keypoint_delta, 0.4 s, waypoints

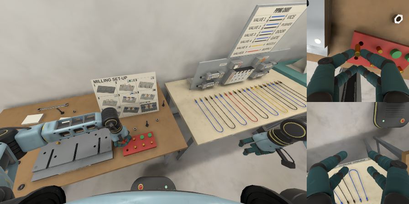R 449 507 140, 0 100 0, -100 0 0, 40, tips 19 -28 131, 19 28 131, -19 28 131, -19 -28 131. L -168 592 204, 7 99 -11, 86 0 51, 7, tips 19 11 131, 19 -12 131, -19 -7 128, -19 6 128. Base. Head 0 50. Camera 669, 0 76 64, 100 0 0

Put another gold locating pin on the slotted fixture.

R499500500505499499496499499t500500500i500500500m500500500r500500500 L338482464495500495506500502t500492497i500512495m500504497r500496498
